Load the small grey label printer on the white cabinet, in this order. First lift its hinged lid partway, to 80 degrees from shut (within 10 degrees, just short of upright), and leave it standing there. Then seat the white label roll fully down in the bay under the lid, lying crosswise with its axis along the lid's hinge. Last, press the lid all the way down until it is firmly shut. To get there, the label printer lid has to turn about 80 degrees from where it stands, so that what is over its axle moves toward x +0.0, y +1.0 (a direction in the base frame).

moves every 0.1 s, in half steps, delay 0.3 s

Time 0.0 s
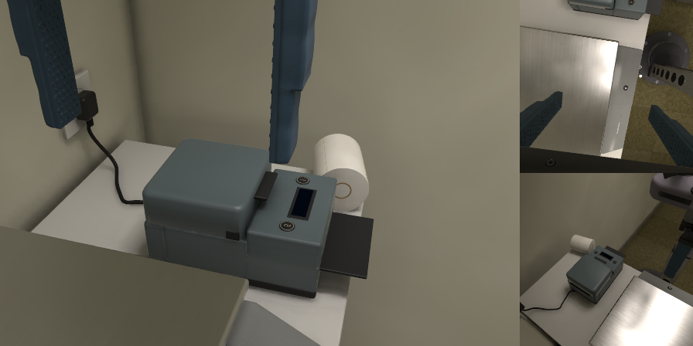C533 R489536318500600500597500474128e565458320

hold
R502500508500496500500
R506502518500488500500
R511506538500476500500
R517510560500464500500
R521516578500454500500
R526526590500444500492
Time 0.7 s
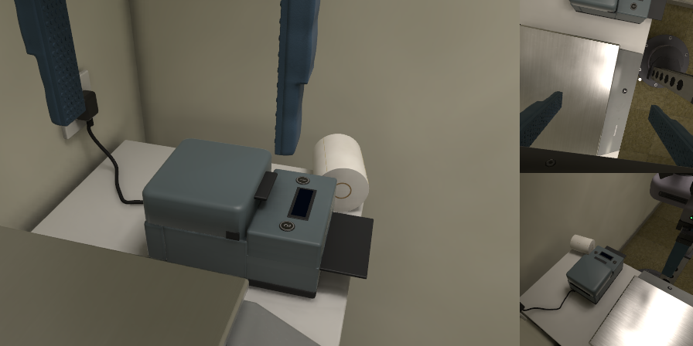C533 R490536321500600500598500481128e565458321

R526536594500440500500
R525544592502438499489
R526552590502438499500
R524558586502438499490
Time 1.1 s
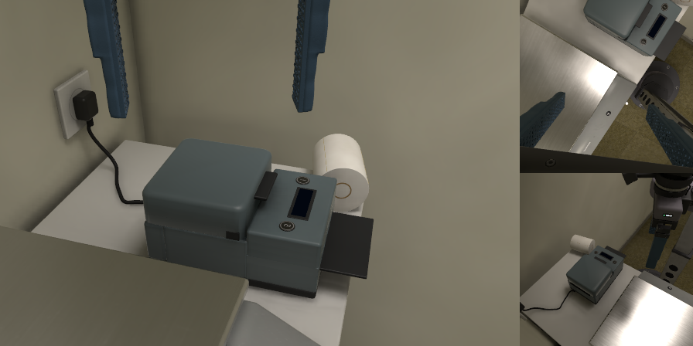C533 R495541338500600499598500518120e568455328

R523564582501438502500
R522568576501438502490
R521574574502438499500
R519576570502438499495
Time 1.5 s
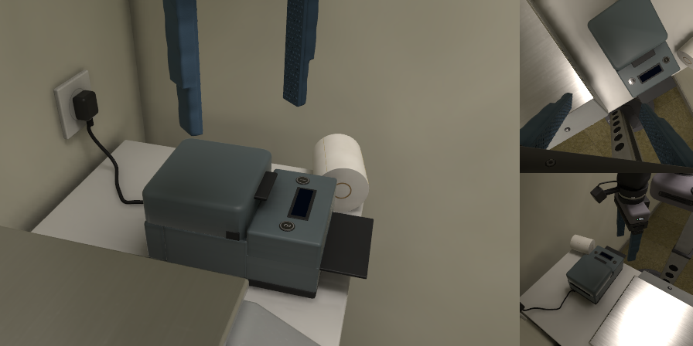C533 R500553358500600499580500561099e569456336

R515574561501444502500
R514568550501456502500
R511554538503470501500
R506538526503482501500
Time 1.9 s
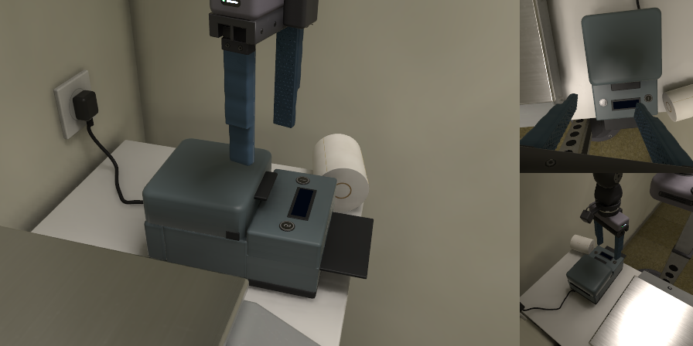C533 R504569374500600499544501590084e566462345

R502520515
R500508504500498500500
R500500500
hold
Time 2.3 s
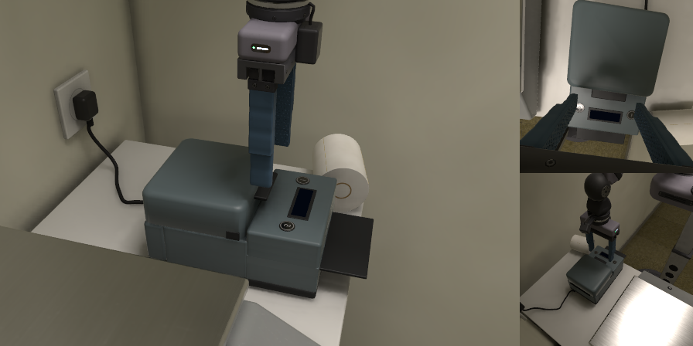C533 R507580381500600500525500597084e564468351

hold
R502508499
R503520501
R504532500
R503536501
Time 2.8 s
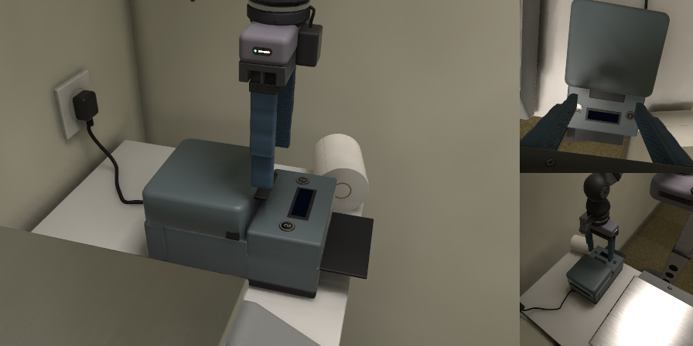C533 R507580381500600500524500597084e564469351

R502532499500502500500
R500524500
R500516500
R498508501
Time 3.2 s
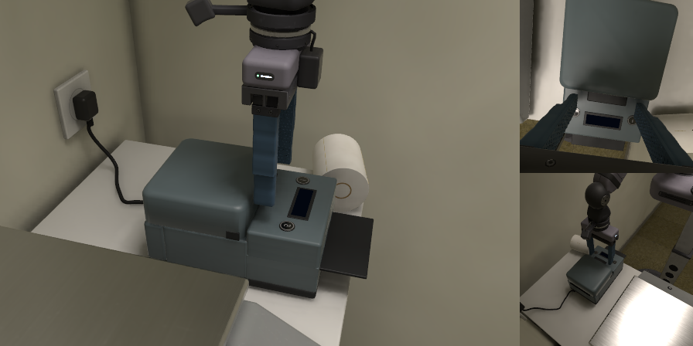C533 R507587381500600500525500597084e563471352

R500504500
hold
hold
R500500500500500500471
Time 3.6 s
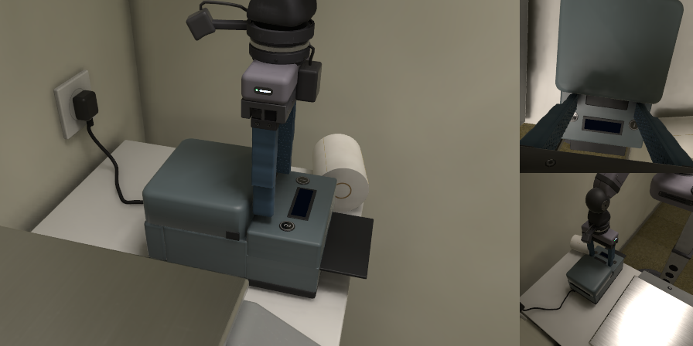C533 R507590381500600500525500597084e562473353

hold
hold
hold
R500498500
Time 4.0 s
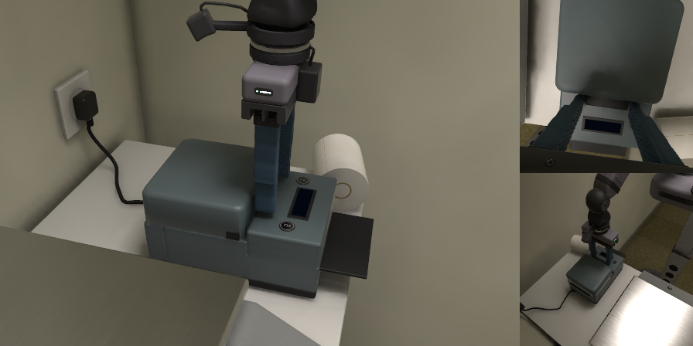C533 R507590381500600500525500597059e562473353

R498494501500500500493
R497486502501500502504
R492474502500500504500
R488462503502500508500
R482458506502500508500
R474450506502500508500
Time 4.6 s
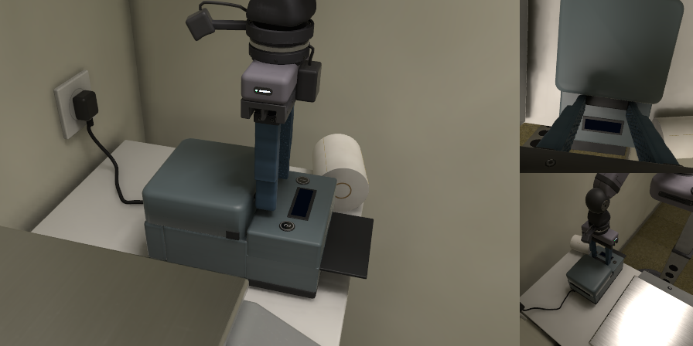C533 R507590381500600500525500597060e562473352

R466444509504500511500
R456442512504500514500
R450448514503500512500
R442452516504500511500
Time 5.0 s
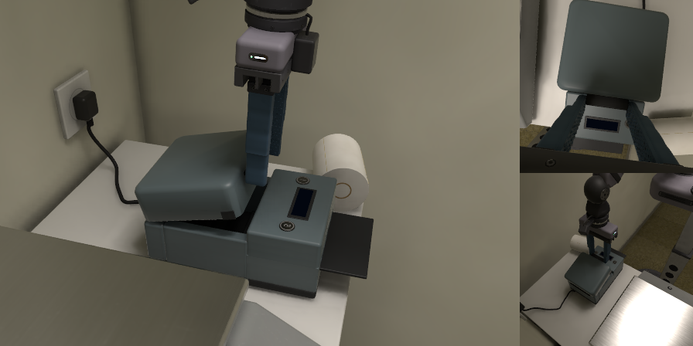C533 R503580382495600501525500597060e564469351

R438458516503500512500
R438466516504500514500
R439476515505500513500
R447482513503500512500
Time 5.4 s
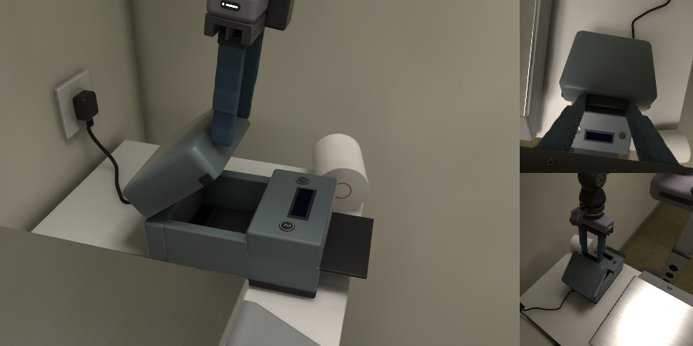C533 R493569385487599504525500597060e564468350

R456488512
R466492509501500506500
R476496507501500506500
R486496504
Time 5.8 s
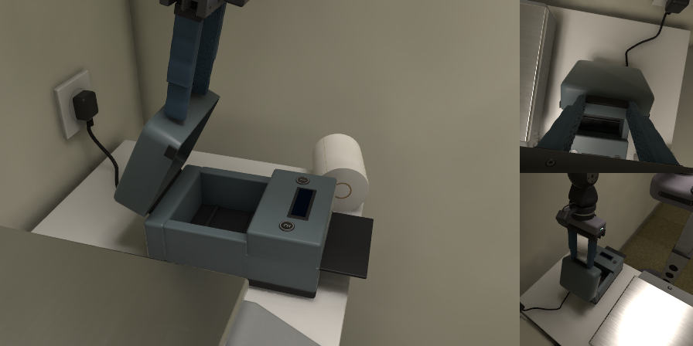C533 R480563388478597505525500597060e561474351

hold
hold
hold
R500498500501500502525
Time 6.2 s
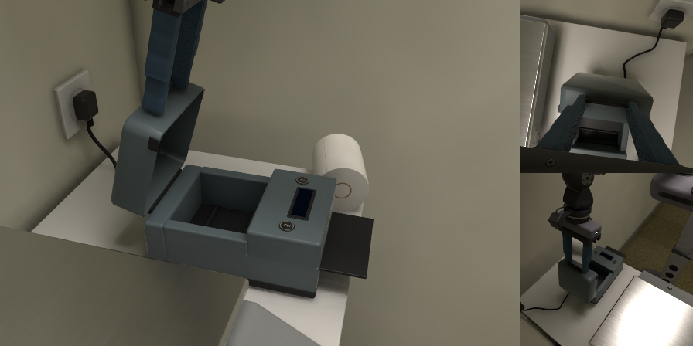C533 R474563390476597506525500597060e558479352

hold
hold
hold
R503500501
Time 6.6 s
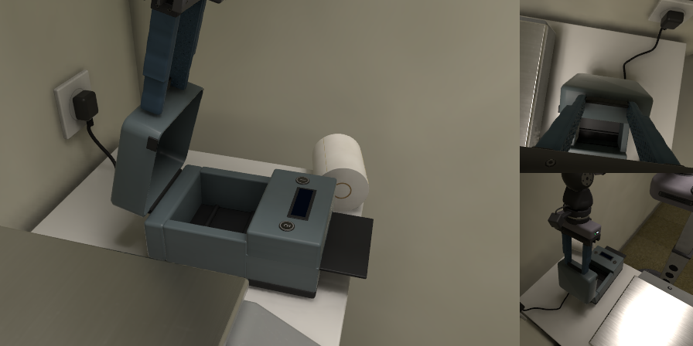C533 R474562390475597506525500597077e558479352

R510494501
R521486504500498500500
R541484510499496498500
R562490519500496496500
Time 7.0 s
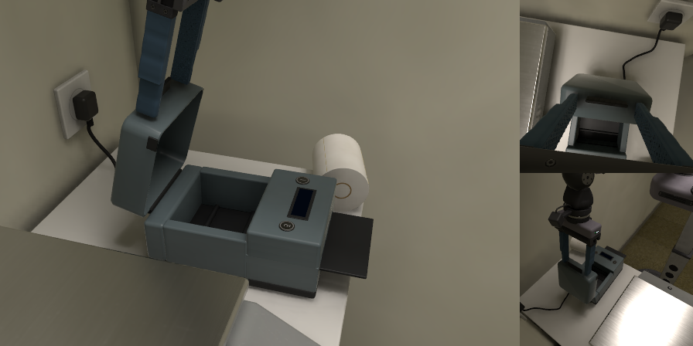C533 R475562390475597506525500597085e559478352

R584504531500494493500
R596516540499490491526
R598530544498490492500
R599542548498490492540
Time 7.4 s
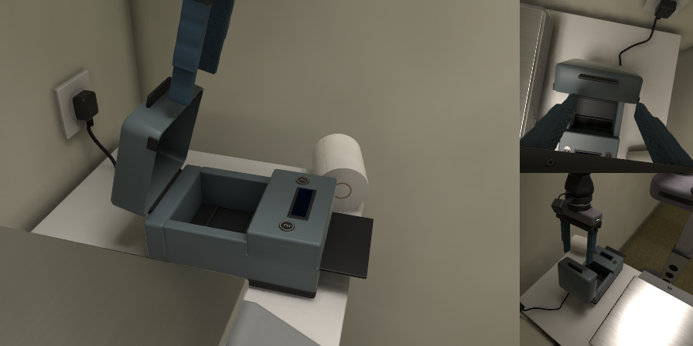C533 R485560393477597506522500597085e564470352

R597552549498488489517
R594556549500488488500
R590560549499490491500
R586562546499492491500
